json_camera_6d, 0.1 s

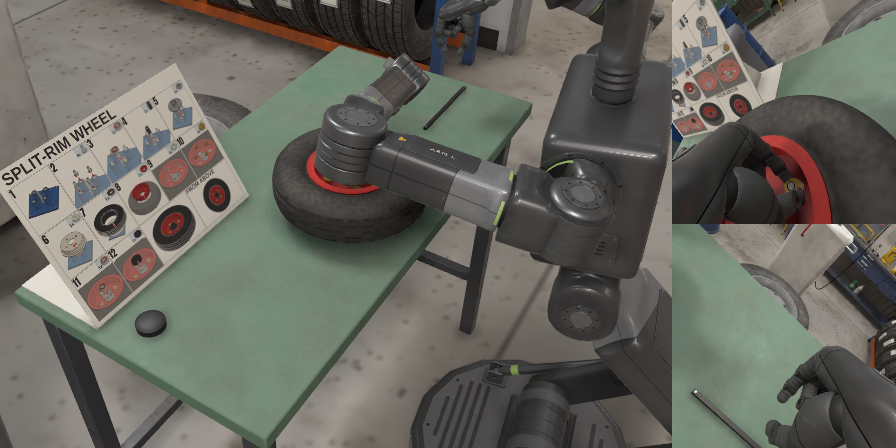R 261 -395 1612, 0 75 66, -92 -25 29, 10, tips 15 29 124, 15 64 125, 7 43 74, -10 41 66, -21 39 60. L 19 -128 1444, -1 75 66, 100 2 -2, 3, tips 21 -33 124, 16 -58 125, 7 -45 63, -10 -43 56, -22 -42 51. Base. Camera 940, 0 -75 -66
{"right": {"position": [0.261, -0.395, 1.612], "rotation": [-0.383, 0.607, -0.696, -0.924, -0.254, 0.286], "gripper": 0.010, "thumb": [0.015, 0.029, 0.124], "index": [0.015, 0.064, 0.125], "middle": [0.007, 0.043, 0.074], "ring": [-0.010, 0.041, 0.066], "little": [-0.021, 0.039, 0.060]}, "left": {"position": [0.019, -0.128, 1.444], "rotation": [0.025, -0.661, 0.750, 1.000, 0.021, -0.015], "gripper": 0.003, "thumb": [0.021, -0.033, 0.124], "index": [0.016, -0.058, 0.125], "middle": [0.007, -0.045, 0.063], "ring": [-0.010, -0.043, 0.056], "little": [-0.022, -0.042, 0.051]}, "base": [0.000, 0.000, 0.000]}

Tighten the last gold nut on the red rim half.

{"right": {"position": [0.262, -0.395, 1.613], "rotation": [-0.383, 0.607, -0.696, -0.924, -0.254, 0.287], "gripper": 0.010, "thumb": [0.015, 0.029, 0.124], "index": [0.015, 0.064, 0.125], "middle": [0.007, 0.043, 0.074], "ring": [-0.010, 0.041, 0.066], "little": [-0.021, 0.039, 0.060]}, "left": {"position": [0.019, -0.128, 1.445], "rotation": [0.033, -0.662, 0.749, 0.999, 0.024, -0.022], "gripper": 0.000, "thumb": [0.012, -0.070, 0.105], "index": [0.024, -0.020, 0.101], "middle": [0.007, -0.045, 0.063], "ring": [-0.010, -0.043, 0.056], "little": [-0.022, -0.042, 0.051]}, "base": [0.000, 0.000, 0.000]}
